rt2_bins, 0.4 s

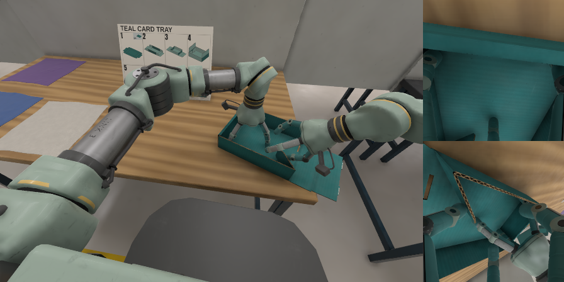R 461 -130 879, 23 60 -77, 28 72 64, 80, tips 0 -49 147, 41 24 147, -41 24 147. L 544 -35 814, 0 0 -100, 96 27 0, 142, tips 0 82 147, 71 -41 146, -71 -41 146. Base. Head 10 48. Camera 101 12 1273, 65 12 -75, 18 -98 0

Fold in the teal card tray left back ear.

0 119 143 128 128 128 128 112 128 129 128 128 128 128 128 128 128 128 128 128 128 128 128 16 128 129 128 128 128 128 128 128 128 128 128 128 128 128
